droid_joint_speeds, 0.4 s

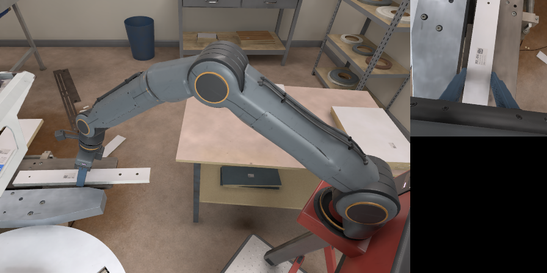R joints -23 53 75 16 31 147, 756 348 196, 28 27 -92, 69 -72 0, 55. Torso joints 716. Camera 87 505 939, 45 -56 -69, -76 -65 4

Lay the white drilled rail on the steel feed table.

[0.00, 0.00, -0.01, -0.02, 0.01, 0.02, 0.48, 0.000]
